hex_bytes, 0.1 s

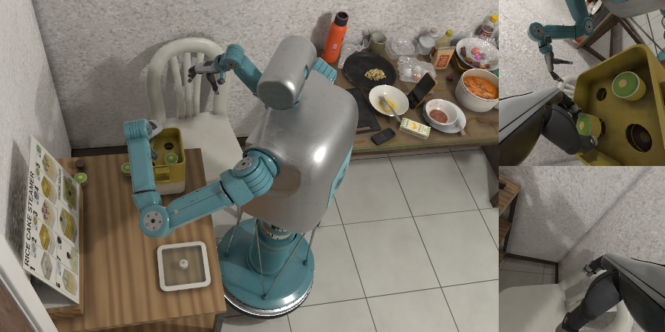R -5 1492 1416, 0 100 0, -88 0 47, 96, tips 15 -12 123, 21 106 124, 4 106 125. L -180 1454 1100, -27 95 14, -50 -2 -87, 24, tips 15 -19 124, 15 -71 126, 6 -44 63. Base. Camera 1624, 9 81 57, 99 -12 0

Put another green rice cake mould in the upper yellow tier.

8008008008008008000008008008008008008008008008008147FD83A800800800E98800800800800800800800800800800800800
